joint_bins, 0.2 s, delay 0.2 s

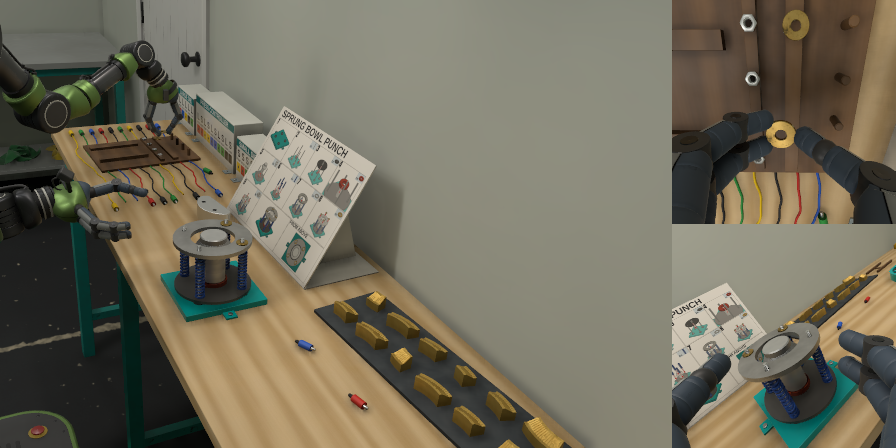R joints -59 -51 134 -106 -55 -149, 343 -223 187, 85 -53 -7, -52 -79 -32, 86, tips 0 -52 146, 12 51 146, -12 51 147. L joints 33 30 80 22 -77 147, 619 520 74, -1 1 -100, 100 -4 -1, 16, tips 0 16 144, 12 -17 146, -12 -16 146. Torso joints 638. Base. Camera 64 -1441 783, 46 77 -44, 87 -48 9

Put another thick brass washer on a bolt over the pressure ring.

128 128 128 128 128 128 174 128 128 128 128 128 128 128 128 128 117 121 151 135 108 124 2 128 128 128 128 128 128 128 128 128 128 128 128 128
